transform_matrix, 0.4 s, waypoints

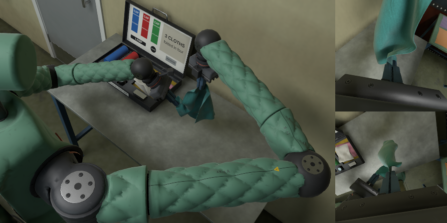R 688 -170 434, 0 0 -100, -17 -99 0, 2. L 657 -84 293, 27 -66 -70, -93 -37 -1, 2. Base. Camera -34 -569 1317, 49 37 -79, 64 -77 3
right matrix: 0.986 -0.170 0.003 0.688 -0.170 -0.986 -0.002 -0.170 0.003 0.002 -1.000 0.434; gripper: 0.002
left matrix: 0.259 -0.928 0.268 0.657 -0.655 -0.373 -0.657 -0.084 0.710 -0.005 -0.704 0.293; gripper: 0.002
base: 0.000 0.000 0.000

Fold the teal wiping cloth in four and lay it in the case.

right matrix: 0.993 -0.119 0.001 0.687 -0.119 -0.993 0.000 -0.183 0.001 -0.001 -1.000 0.431; gripper: 0.005
left matrix: 0.239 -0.959 0.154 0.666 -0.829 -0.284 -0.483 -0.051 0.507 -0.013 -0.862 0.339; gripper: 0.004
